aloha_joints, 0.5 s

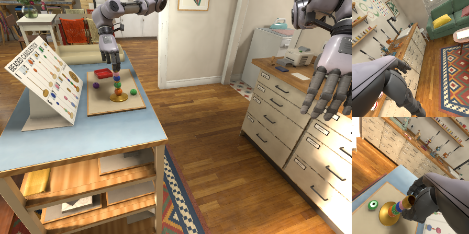R joints 6 22 84 53 -72 -61, 456 -334 181, -2 -1 -100, 59 81 -2, 37, tips 15 21 124, 23 73 125, 5 73 126, -11 40 65, -27 37 59. L joints 22 23 85 23 -70 -2, 593 424 333, 0 0 -100, -100 0 0, 96, tips 15 12 123, 26 -105 124, 5 -106 125, -16 -106 122, -40 -102 103. Torso joints 786. Base. Camera 1092 346 542, -72 -38 -58, -51 86 6
[0.384, 0.393, 1.478, 0.406, -1.224, -0.038, 1.00, 0.015, 0.012, 0.123, 0.026, -0.105, 0.124, 0.005, -0.106, 0.125, -0.016, -0.106, 0.122, -0.040, -0.102, 0.103, 0.104, 0.377, 1.474, 0.919, -1.257, -1.061, 0.38, 0.015, 0.021, 0.124, 0.023, 0.073, 0.125, 0.005, 0.073, 0.126, -0.011, 0.040, 0.065, -0.027, 0.037, 0.059, 0.786, 0.000, 0.000, 0.000]

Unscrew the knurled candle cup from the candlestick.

[0.384, 0.392, 1.478, 0.403, -1.223, -0.038, 1.00, 0.015, 0.012, 0.123, 0.026, -0.105, 0.124, 0.005, -0.106, 0.125, -0.016, -0.106, 0.122, -0.040, -0.102, 0.103, -0.080, 0.128, 1.625, -0.001, -0.913, 0.216, 0.38, 0.015, 0.021, 0.124, 0.023, 0.073, 0.125, 0.005, 0.072, 0.125, -0.012, 0.040, 0.065, -0.027, 0.037, 0.059, 0.786, 0.000, 0.000, 0.000]
